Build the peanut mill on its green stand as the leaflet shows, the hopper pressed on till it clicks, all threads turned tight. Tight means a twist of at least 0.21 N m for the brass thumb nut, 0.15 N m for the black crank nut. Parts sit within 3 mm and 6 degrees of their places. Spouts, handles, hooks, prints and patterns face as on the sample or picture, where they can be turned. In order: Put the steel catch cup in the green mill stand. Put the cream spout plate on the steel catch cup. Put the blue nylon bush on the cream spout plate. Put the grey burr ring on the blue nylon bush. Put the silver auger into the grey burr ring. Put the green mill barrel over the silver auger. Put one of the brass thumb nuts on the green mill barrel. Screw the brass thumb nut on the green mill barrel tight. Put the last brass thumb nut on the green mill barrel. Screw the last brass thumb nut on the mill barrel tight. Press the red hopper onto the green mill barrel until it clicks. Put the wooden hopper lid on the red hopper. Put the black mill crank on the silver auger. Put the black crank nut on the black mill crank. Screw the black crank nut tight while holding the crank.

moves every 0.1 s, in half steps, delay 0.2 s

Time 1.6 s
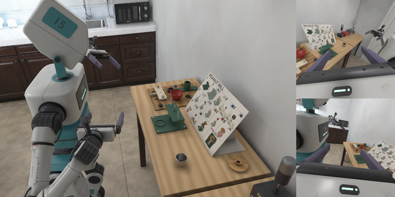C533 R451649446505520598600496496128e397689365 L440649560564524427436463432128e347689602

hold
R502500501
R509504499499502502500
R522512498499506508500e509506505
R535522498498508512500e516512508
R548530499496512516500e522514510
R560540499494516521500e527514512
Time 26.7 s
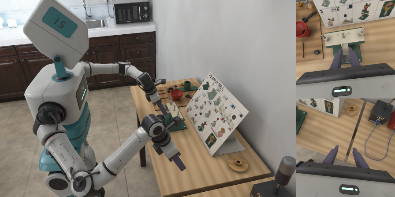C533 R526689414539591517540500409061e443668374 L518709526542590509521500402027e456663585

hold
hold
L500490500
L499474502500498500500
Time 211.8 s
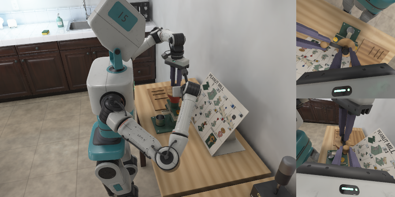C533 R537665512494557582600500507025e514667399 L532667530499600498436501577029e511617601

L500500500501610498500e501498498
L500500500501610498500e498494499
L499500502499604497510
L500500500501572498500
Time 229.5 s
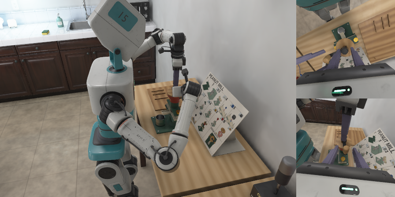C533 R537663509494557582600500508061e513666398 L532665530498600498504502600042e511617600

R508472406 L499468540500476500500e465470527
R505482420 L496480557500472500500e466488540
R504490443 L495490571500468500500e466502551
R503496467 L494496578502470501500e465508555
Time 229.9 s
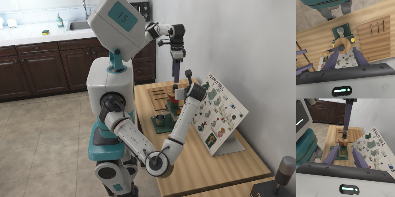C533 R538656490494557582600500507061e504663389 L532656535500600498491502600060e505609604

L496498574502474501500e464510550
L497500561500478500500
L498500542500484500500
L499498523502492501500
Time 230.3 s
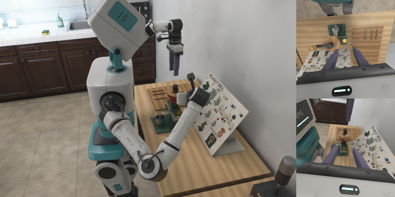C533 R539655482494557582600500508061e500661385 L531655551500600498469502595060e497610615

L501500509502496501500
hold
L500500500
hold
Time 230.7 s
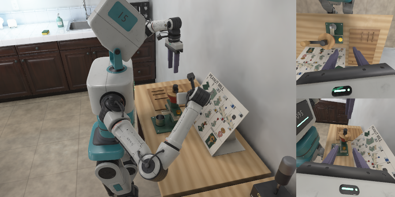C533 R539655482494557582600500508061e500661385 L531655557500600498462501592060e494612619

hold
hold
hold
hold
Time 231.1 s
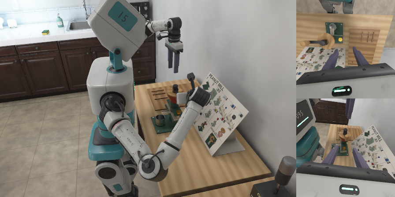C533 R539655482494557582600500508061e500661385 L531655557500600498461501592060e494612619

hold
hold
hold
hold
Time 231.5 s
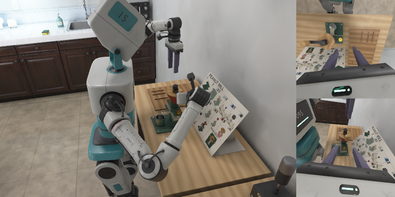C533 R539655482494557582600500508061e500661385 L531655557500600498461501592060e494612619

done
